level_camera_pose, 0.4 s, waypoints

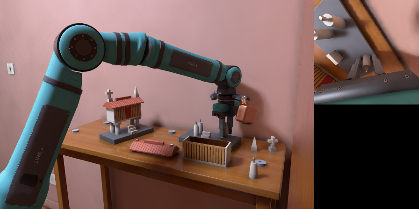R 264 308 907, 0 100 0, 82 0 57, 32. Camera 349, -1 20 98, 100 4 0
R566577477500600500582500557032

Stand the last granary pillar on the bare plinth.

R566562475500600500583500556032
